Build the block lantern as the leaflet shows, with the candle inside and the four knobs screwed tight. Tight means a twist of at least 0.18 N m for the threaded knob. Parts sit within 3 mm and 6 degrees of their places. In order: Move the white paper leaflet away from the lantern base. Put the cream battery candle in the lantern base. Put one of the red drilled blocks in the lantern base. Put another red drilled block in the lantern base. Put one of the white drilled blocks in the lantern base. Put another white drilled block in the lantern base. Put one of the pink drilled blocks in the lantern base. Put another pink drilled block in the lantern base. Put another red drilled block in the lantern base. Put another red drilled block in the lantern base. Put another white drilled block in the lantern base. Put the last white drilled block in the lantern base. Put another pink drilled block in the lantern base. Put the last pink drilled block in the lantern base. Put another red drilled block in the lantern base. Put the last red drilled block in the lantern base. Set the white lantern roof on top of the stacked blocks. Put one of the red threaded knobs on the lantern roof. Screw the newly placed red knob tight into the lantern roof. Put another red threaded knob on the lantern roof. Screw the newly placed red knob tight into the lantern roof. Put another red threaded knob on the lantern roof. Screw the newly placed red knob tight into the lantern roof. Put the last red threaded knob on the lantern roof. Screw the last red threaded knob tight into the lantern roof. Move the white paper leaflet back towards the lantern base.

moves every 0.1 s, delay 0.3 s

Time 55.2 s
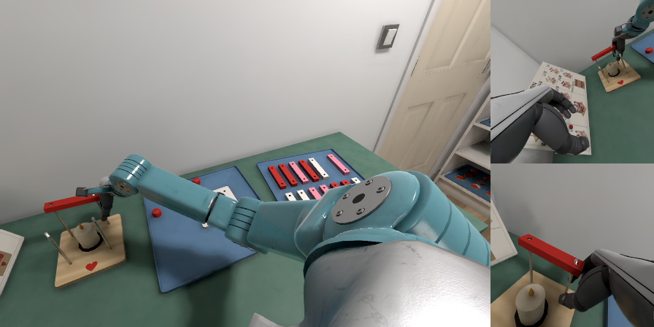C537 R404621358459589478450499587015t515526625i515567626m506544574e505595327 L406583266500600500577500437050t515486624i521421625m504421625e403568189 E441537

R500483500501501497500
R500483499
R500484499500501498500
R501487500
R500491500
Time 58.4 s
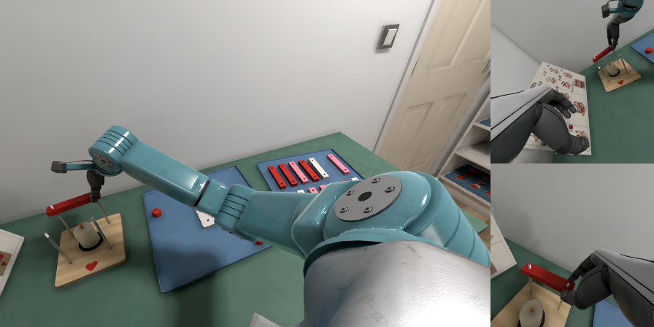C537 R405606358464591481453500588007t515533624i515565625m506545562e500590329 L406583266500600500577500437050t515486624i521421625m504421625e403568189 E441537

R500519498i501492498m500500501
R500518498
R500519499t501505499
R500519499
R500519498
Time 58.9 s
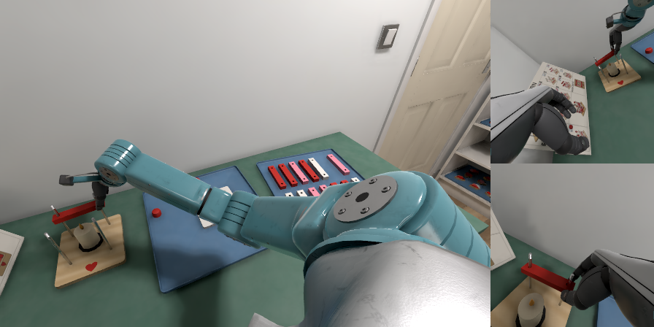C537 R405614358464591481453500588007t515533624i515566626m506545563e502592328 L406583266500600500577500437050t515486624i521421625m504421625e403568189 E441537

R500518498m500500501
R500518499
R500517498i501492498
R500516498
R500513499
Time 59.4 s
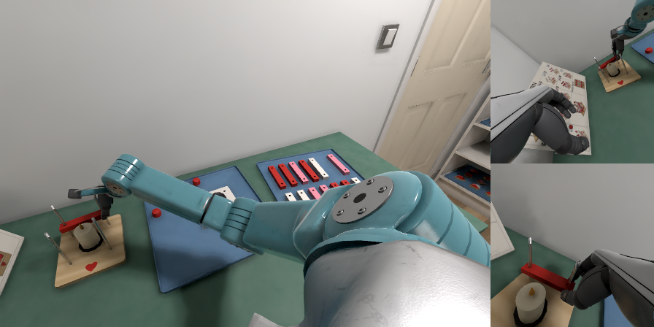C537 R405623358464591481453500588007t515533624i515566626m506545563e503595326 L405583266500600500577500437050t515486624i521421625m504421625e403568189 E441537

R500510499t501504499i501494499
R500506500t500501500i500498500
Rt500499500i500501500
Rt500499500i500501500
Rt500498500i500502500
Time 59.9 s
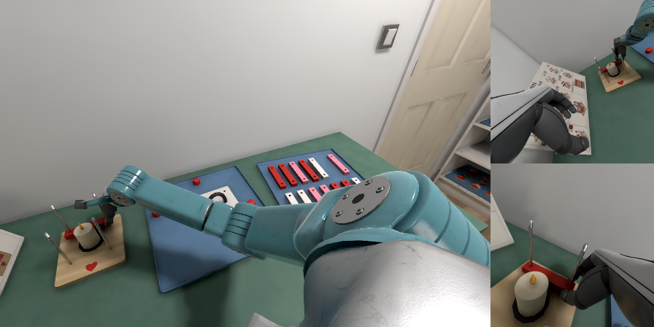C537 R405630358464591481453500588008t515532624i515566626m506545564e503597324 L405583266500600500577500437050t515486624i521421625m504421625e403568189 E441537

Rt500497500i500502500
Ri500503500
hold
Ri500501500
Rt500498500i500498500m500499504
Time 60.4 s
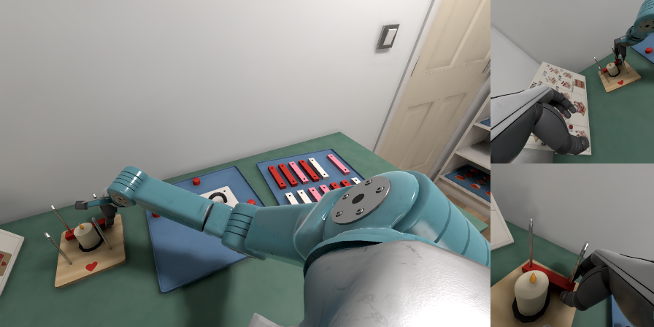C537 R405631358464591481453500588012t515530624i515569626m506545564e503597324 L406583266500600500577500437050t515486624i521421625m504421625e403568189 E441537

Rt500497500m500500506
Rm500500506
hold
Rm500500502
Rm500500502
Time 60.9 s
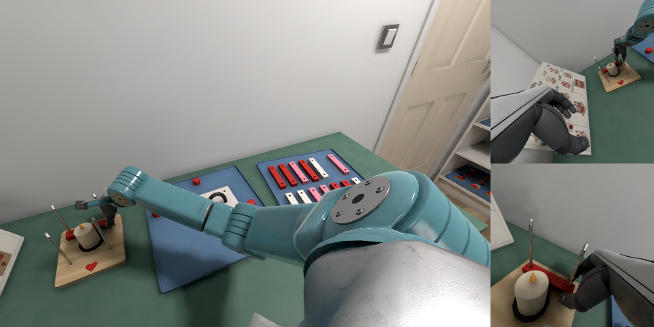C537 R405631358464591481453500588015t515527624i515569626m506544568e503597324 L406583266500600500577500437050t515486624i521421625m504421625e403568189 E441537

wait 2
R509495504m500499501e510499507
R518488509
R523476512m500500501
R525468512500501500500m500500501
R533471513500506500500m500500502
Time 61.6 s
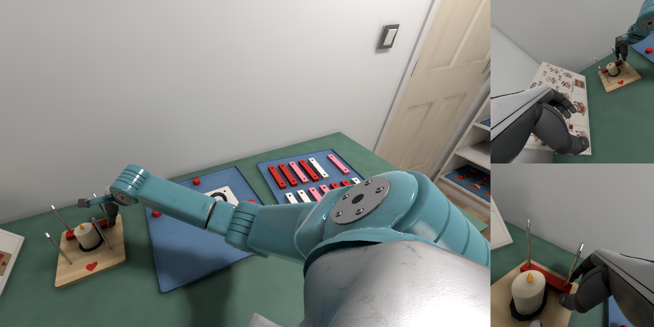C537 R407629359464591481453500588015t515526624i515568626m506544572e505597325 L406583266500600500577500437050t515486624i521421625m504421625e403568189 E441537

R543481514500512500500
R549492515499517500500
R552500515499520500500
R553504515500521499500
R553505515500522499500
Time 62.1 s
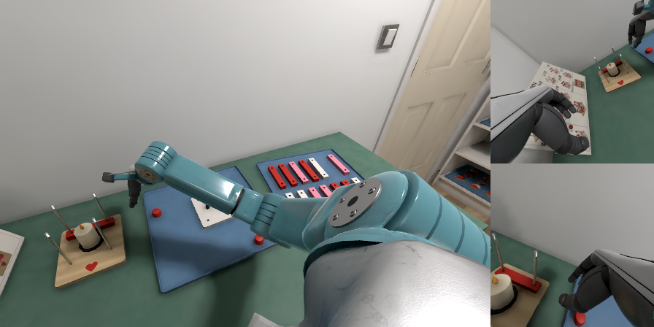C537 R425616366462591486464499593015t515526624i515568626m507543574e518597331 L405583266500600500577500437050t515486624i521421625m504421625e403568189 E441537

R553505515500522499500
R553505515500522499500e531503494
R553505515500521500500
R553505516500521500500
R553505515500522499500
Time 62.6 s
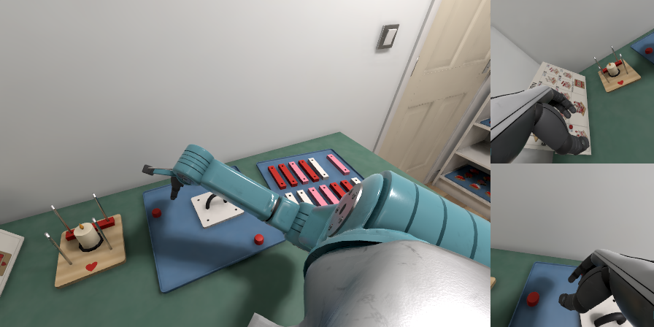C537 R453618375459591501502500600015t515526624i515568626m507543574e536601328 L405583266500600500577500437050t515486624i521421625m504421625e403568189 E441537

R553505515500522499500
R553505515500522499500
R553505515500522499500e519500491
R552506515500522500500e517500492
R552505516500521500500
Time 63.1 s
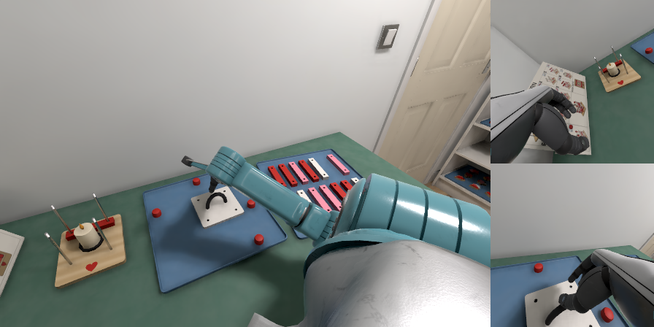C537 R481620384462591516539500592015t515526624i515568626m507543574e550603324 L405583266500600500577500437050t515486624i521421625m504421625e403568189 E441537

R552505516499521499500
R552505515500521499500
R552505515500522499500
R551505515500522499500e507498497
R551505515500521499500e507497500
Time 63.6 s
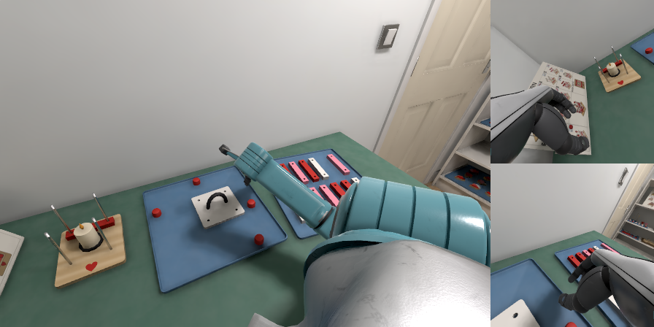C537 R509622393471591528571501570015t515526624i515568626m507543574e559603319 L406583266500600500577500437050t515486624i521421625m504421625e403568189 E441537

R549505515500520500500e505497501
R540504512500517500500
R529502509501512499500
R515501505501507499500
hold
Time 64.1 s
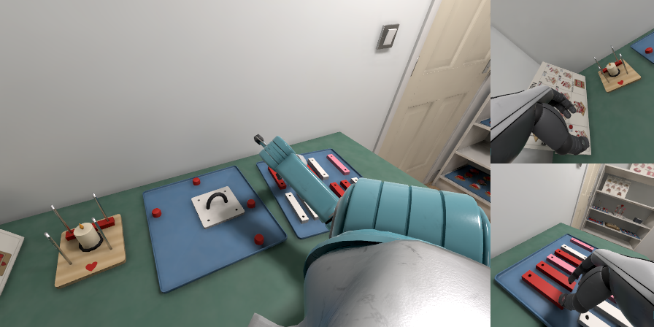C537 R536625401484591537592501539015t515526624i515568626m507543574e562602317 L406583266500600500577500437050t515486624i521421625m504421625e403568189 E441537

R500500500
hold
hold
R499507501
R499514502
R499516502
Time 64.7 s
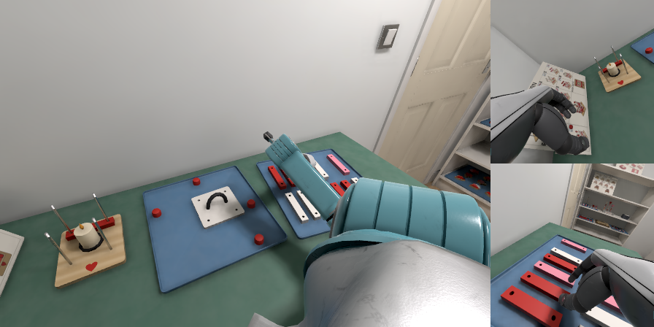C537 R542625403488591539595500530015t515526624i515568626m507543574e562602318 L405583266500600500577500437050t515486624i521421625m504421625e403568189 E441537

R500515501
R500513500
R500511500
R500507500
hold
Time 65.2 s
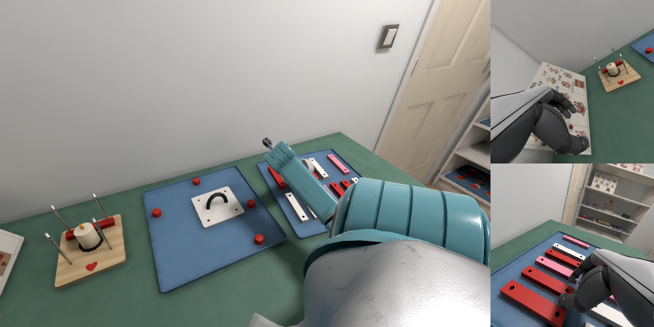C537 R541632404488591539595500530015t515526624i515568626m507543574e561603317 L405583266500600500577500437050t515486624i521421625m504421625e403568189 E441537

hold
Rt500502500i500495499
Rt500504500i500493499
Rt500504500i500494500
Rt500504500i501496500
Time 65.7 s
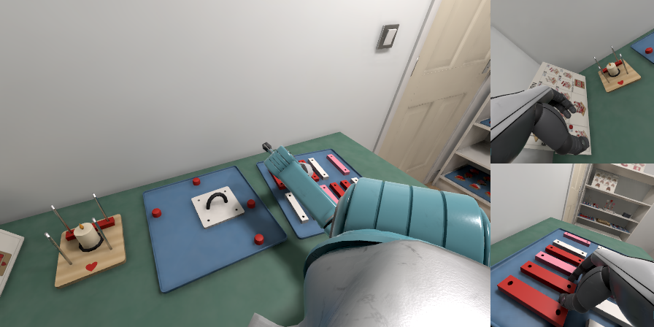C537 R541635404488591539595500531015t515526624i515568626m507543574e561604316 L405583266500600500577500437050t515486624i521421625m504421625e403568189 E441537

Rt500502499i500498499
Rt500507498i501493497m500500498
Rt501513496i502487495m500500497
Rt501515496i502486496
Rm500500497
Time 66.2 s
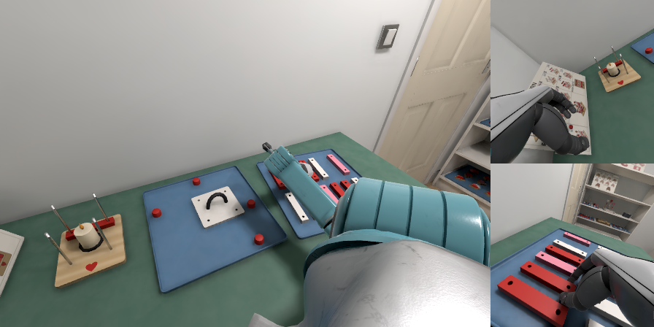C537 R541635404488591539595500531010t515529624i515563625m507543574e561604316 L405583266500600500577500437050t515486624i521421625m504421625e403568189 E441537

Rm500500497
Rm500500497
Rm500500497
hold
Rm500500497
hold
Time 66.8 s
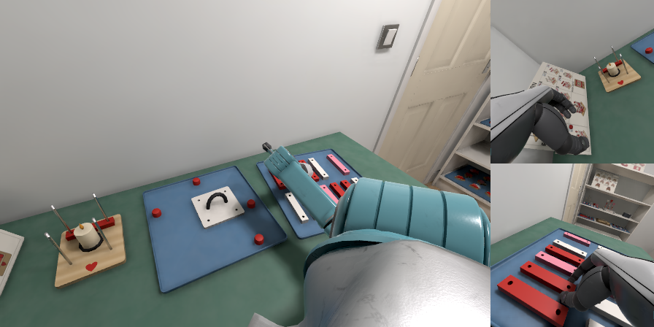C537 R541635404488591539595500531008t515530624i515561625m507544569e561604316 L405583266500600500577500437050t515486624i521421625m504421625e403568189 E441537

Rm500500497
hold
R500498500
R499488500m500501498
R497477498500499500500e504494507
R486472492500494500500e506494505
R473474486500488500500
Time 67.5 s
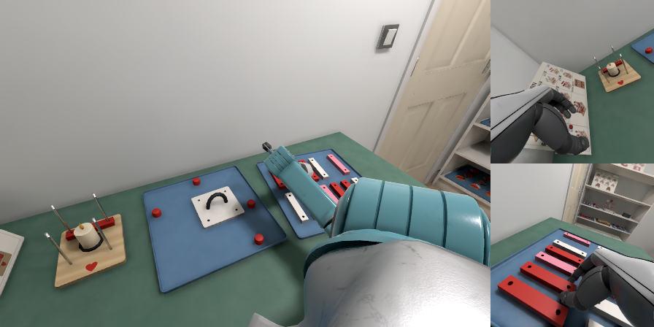C537 R541634404488591539595500531008t515530624i515562625m507544564e561604316 L405583266500600500577500437050t515486624i521421625m504421625e403568189 E441537

R463481481500483501500
R457486479500480501500
R455487478500479501500e501501499
R454487477500479501500e500499502
R455487477501480501500e498499503
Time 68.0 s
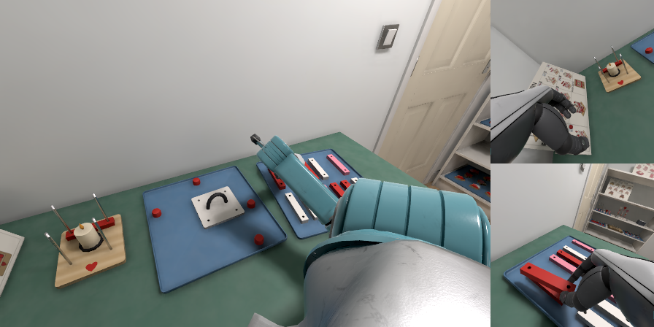C537 R529622397480591536588500548008t515530624i515562625m507545563e563602317 L405583266500600500577500437050t515486624i521421625m504421625e403568189 E441537

R455487478501480501500e495499504
R455488478500479501500e493499507
R454488478500479501500e491499509
R454488478500479502500e489499510
R454488478500479502500e487498511
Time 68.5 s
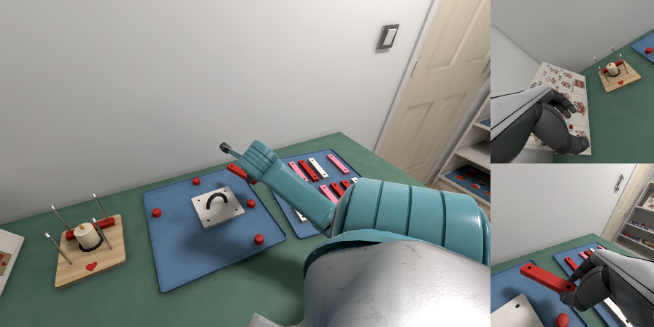C537 R504615385467590527564500577008t515530624i515562625m507545563e562603317 L405583266500600500577500437050t515486624i521421625m504421625e403568189 E441537

R454488478500479501500
R454488479500479501500
R454489478500479502500
R454489478500479502500
R454489478500479502500
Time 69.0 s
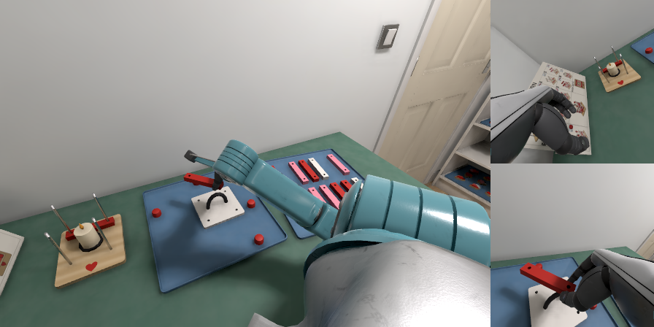C537 R482609373459590515534500594008t515530624i515562625m507545563e555601323 L406583266500600500577500437050t515486624i521421625m504421625e403568189 E441537

R454489478499480502500e474495512
R453489478499480502500
R453489479500479502500
R453489479500479501500
R454490479500480501500
